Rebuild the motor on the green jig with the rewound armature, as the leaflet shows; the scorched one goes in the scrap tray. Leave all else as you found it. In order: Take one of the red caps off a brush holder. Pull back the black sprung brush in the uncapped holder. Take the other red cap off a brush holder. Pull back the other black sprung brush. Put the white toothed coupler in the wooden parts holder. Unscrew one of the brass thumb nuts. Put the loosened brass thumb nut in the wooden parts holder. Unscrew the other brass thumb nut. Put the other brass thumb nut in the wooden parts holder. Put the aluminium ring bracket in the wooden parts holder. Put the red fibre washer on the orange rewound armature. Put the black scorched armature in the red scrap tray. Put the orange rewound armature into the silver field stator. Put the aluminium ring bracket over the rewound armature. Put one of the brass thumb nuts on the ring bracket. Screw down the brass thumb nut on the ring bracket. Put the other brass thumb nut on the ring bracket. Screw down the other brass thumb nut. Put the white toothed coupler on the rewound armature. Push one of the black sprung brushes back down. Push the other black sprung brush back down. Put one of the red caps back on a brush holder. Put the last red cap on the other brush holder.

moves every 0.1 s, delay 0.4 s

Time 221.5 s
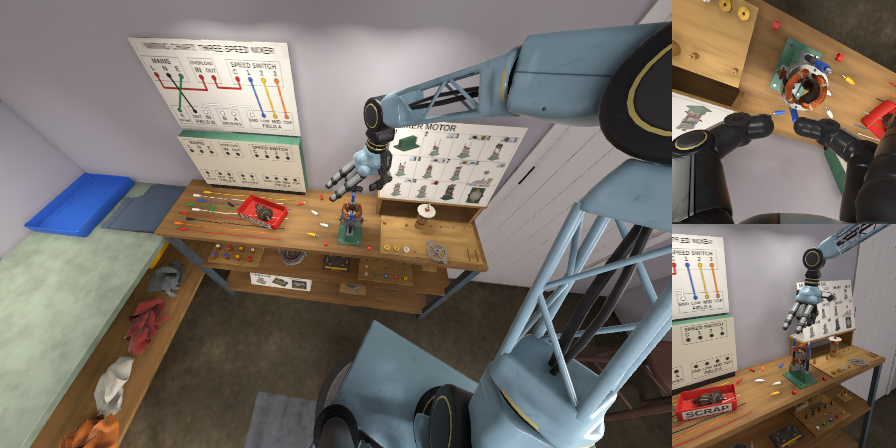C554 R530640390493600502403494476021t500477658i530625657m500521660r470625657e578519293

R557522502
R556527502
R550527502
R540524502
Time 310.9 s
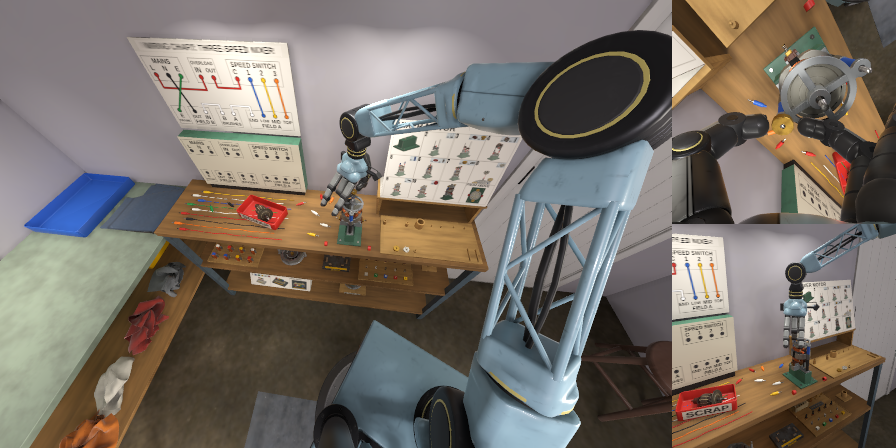C554 R516653398500600500431500428030t500472658i530623659m500525660r470622659e574531311

Rr500501499
Rr500503497
R500500499500502500500t500504500m500496500
R500500499500503500500t500505500m500495500
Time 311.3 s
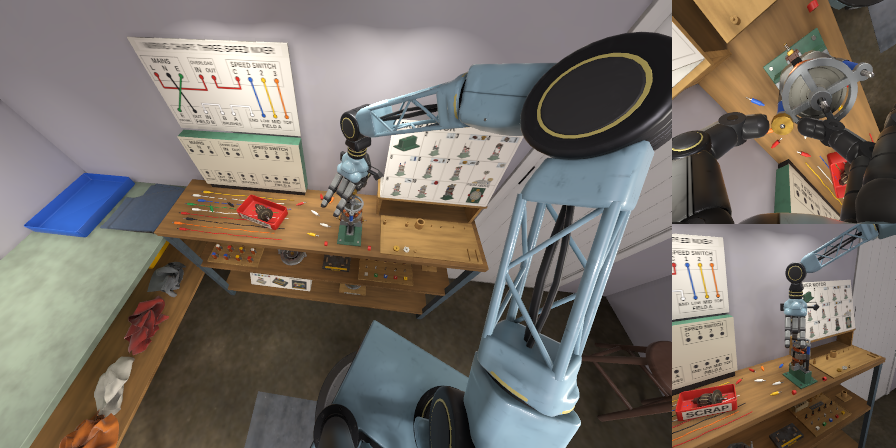C554 R517653398500600500432500427030t500472658i530623659m500525660r470624657e575532312

R499500499500506499500t500501500m500499500
R499501499500509499500t500507497i500500499m500490495r500502498
R499501499500519500500t500514493i500497503m500479488r500499501
R500500499501535500500t500519489i500494505m500473482r500495504
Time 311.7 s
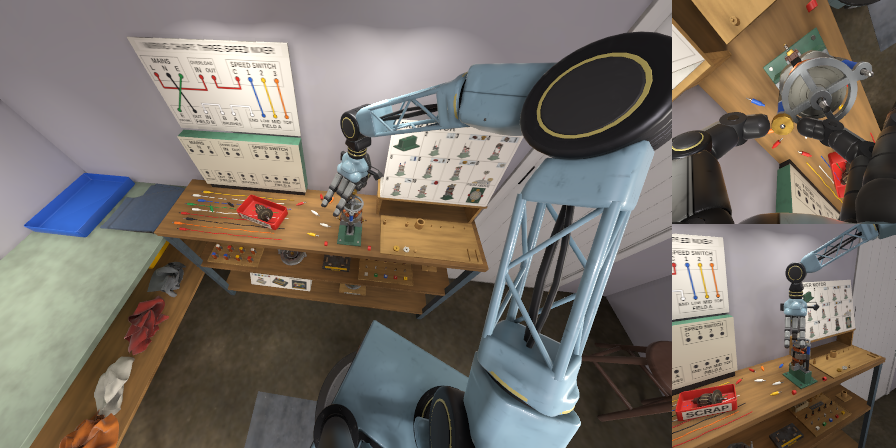C554 R517653398500600500431500428027t500473658i530622659m500523660r470621660e575532312

R500499499501545500500t500514493i500492506m500480489r500492506
R499499498500548500500t500511495i500491506m500483492r500491506
R500499499500548500500t500509497i500492506m500487495r500492506
R500499499500548499500t500506497i500492505m500490496r500492505
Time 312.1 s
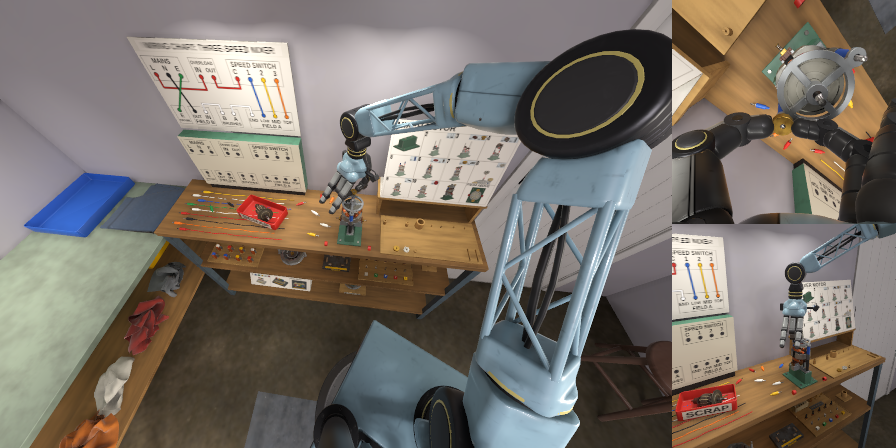C554 R516653398500600499416500445017t500477657i530619662m500518658r470619662e573531311

R500499499500547499500t500504498i500493504m500493498r500493504
R500500499500546500500t500503499i500499501m500496499r500497502
R500500499500546500500t500502499m500497499r500496502
R500500499500545500500t500502499i500509494m500498499r500498501
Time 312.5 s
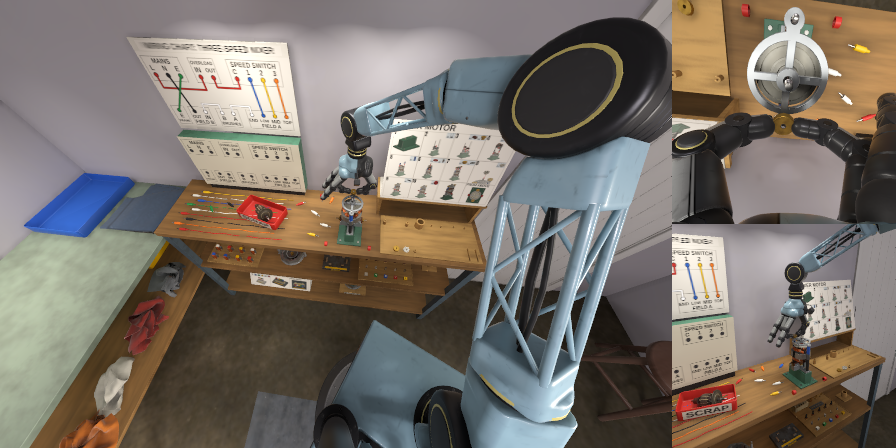C554 R516653398500600500401500513017t500478657i530610669m500518659r470610669e565528308

R500501499500531499500t500501499i500508495m500499499r500502498
Ri500509494r500504497
Rt500501500i500510493m500499500r500506496
Ri500508494r500507496
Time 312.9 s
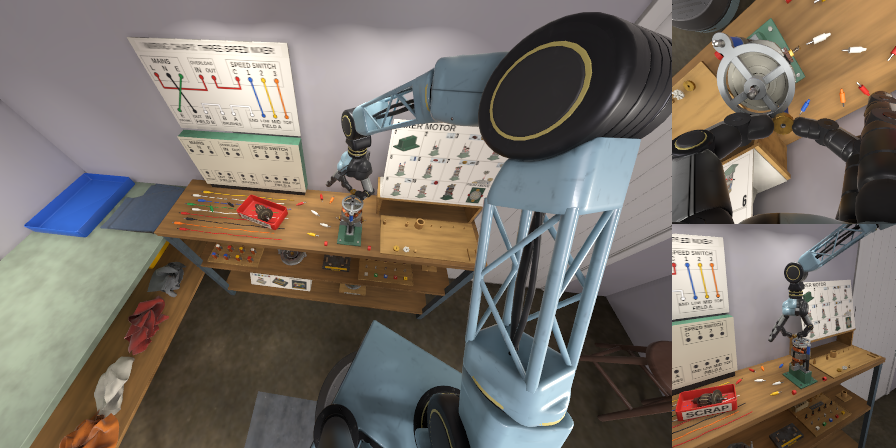C554 R517653399500600500432500574019t500477658i530604673m500519659r470603673e558526306

R499500499r500505497
R499500499500498500500t500501500i500499500r500499500
R499501499500494500500t500500499i500497502m500500499r500495503
R499501499500479500500t500499500m500501500
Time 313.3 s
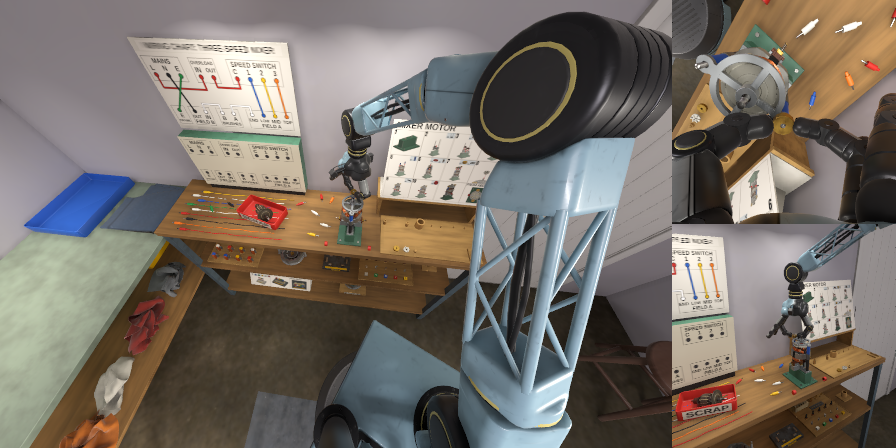C554 R517653399500600500448501585020t500476658i530614666m500520659r470607670e555525305

R499501499500463501500
R500500499500454501500t500499500m500502500
R500500499500452500500t500498500m500503500
R499500498500452500500t500496499m500504499
